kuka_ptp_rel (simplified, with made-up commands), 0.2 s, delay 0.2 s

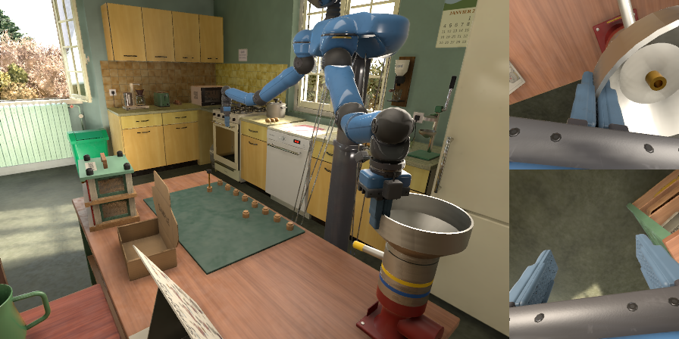R joints 51 50 50 0 -100 -51, 469 -697 1055, 0 0 -100, 0 100 0, 94. L joints 78 57 46 -2 -104 9, 204 846 1118, -3 0 -100, -100 5 3, 6. Torso joints 803. Base. Camera 576 1397 1453, -14 -93 -34, -99 14 2

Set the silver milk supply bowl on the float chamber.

R: PTP_REL {A1 -0.05, A2 -0.07, A3 0.18, A4 -0.03, A5 -0.10, A6 0.04}
L: PTP_REL {A1 -0.03, A2 0.08, A3 -0.33, A4 -0.01, A5 0.22, A6 0.03}
L: GRIP(18.2)
